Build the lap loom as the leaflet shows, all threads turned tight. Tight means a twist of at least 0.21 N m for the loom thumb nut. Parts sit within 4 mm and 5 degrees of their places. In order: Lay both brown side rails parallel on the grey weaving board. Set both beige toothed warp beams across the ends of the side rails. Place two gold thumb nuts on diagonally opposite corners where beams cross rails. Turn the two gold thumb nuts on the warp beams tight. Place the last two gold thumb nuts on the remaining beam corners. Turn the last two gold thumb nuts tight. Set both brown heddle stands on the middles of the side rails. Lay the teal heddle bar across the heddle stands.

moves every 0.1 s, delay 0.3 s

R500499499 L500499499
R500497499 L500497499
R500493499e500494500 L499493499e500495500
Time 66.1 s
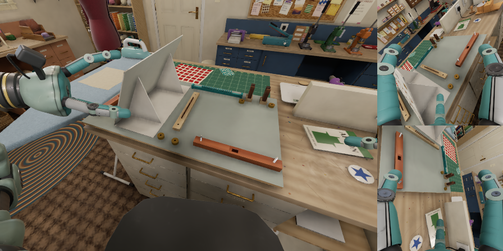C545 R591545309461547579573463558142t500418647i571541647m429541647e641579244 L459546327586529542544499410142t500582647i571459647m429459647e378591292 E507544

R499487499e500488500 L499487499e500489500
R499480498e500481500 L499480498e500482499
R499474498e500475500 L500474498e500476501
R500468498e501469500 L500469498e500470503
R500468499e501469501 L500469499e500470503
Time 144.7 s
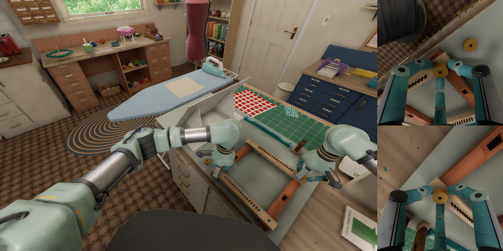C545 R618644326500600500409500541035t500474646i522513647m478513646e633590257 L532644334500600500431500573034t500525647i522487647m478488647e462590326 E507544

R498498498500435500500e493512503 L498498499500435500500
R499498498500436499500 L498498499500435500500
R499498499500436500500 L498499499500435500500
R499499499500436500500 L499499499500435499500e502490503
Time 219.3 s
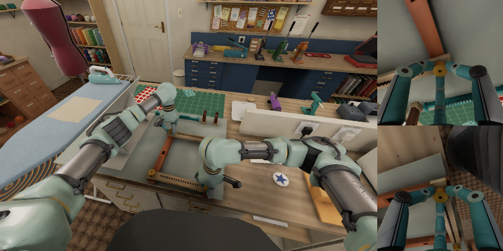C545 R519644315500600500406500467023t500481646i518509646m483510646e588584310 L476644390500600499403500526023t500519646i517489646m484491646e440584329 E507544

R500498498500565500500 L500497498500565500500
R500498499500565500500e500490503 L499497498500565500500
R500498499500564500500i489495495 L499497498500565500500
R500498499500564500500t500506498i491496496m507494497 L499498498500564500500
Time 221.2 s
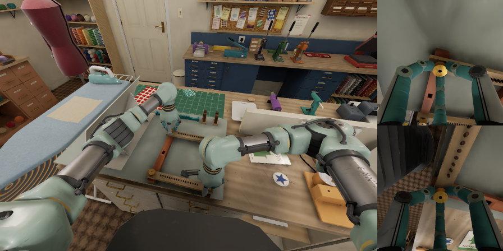C545 R519644315500600500543500590023t500481646i518510647m483510646e588572314 L476644390500600499586501551023t500519646i517489646m484491646e442586329 E507544

Rt500506497i491496496
Rm507494496
hold
R500498499501499500500t500503499i496498498m503497498 L500497498501499500500t500496498i495504498m504502498
R500498499501497500500t500500501i500500501m500500501 L500497498501497500500t500499500i499500500m500500501
R500498499500490500500t500498500i501501500m499501500 L500498498500490500500t500502500i501499500m499499500
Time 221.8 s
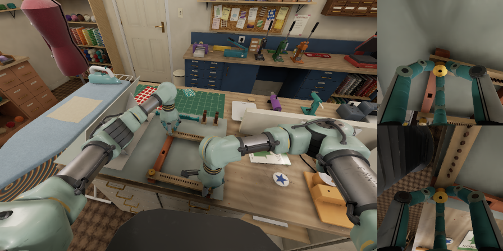C545 R519644315500600499543500590023t500481646i518510646m483510646e588572314 L476644390500600499586501551023t500520646i518490646m484491646e442586328 E507544

R501498499500481500500t500497500i502502500m498502500 L500498498500481500500t500503500i503499500m498499500
R501499499500467500500t500496499i503502499m497502499 L500498498500467500500t500503499i503499499m497498499
R501499499500453500500m497502500 L500499498500453500500
R500499499500443500500e503512496 L500499498500443500500t500501500m497499500
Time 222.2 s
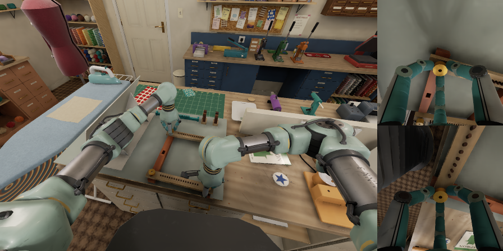C545 R519644315500600500533500595027t500479647i519511647m481510647e588572314 L476644390500600499580501560027t500522646i519489647m483490647e442585329 E507544

R500499499500439500500t500499500 L500499498500438500500t500501500i501499500m497499500e504494503
R500499498500437500500 L500498498500437500500t500501501
R500499499500437500500t500499500 L500498498500437501500
R500499498500437500500 L500498498500437501500t500501501
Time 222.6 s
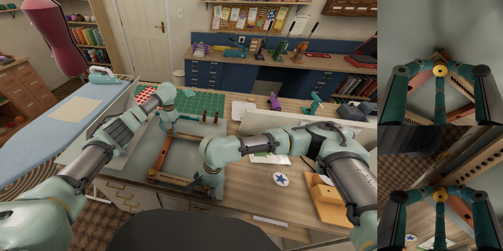C545 R519644315500600500471500596033t500476646i521513646m479512646e588576313 L476644391500600499529501596032t500524646i521488646m480488646e442585329 E507544

R500499499500437500500m499500500e501512496 L500498498500437501500
R500499499500437500500 L500498498501437500500
R500499499500437500500e501517494 L500498497501437500500
R500499499501437500500 L500498497500437500500
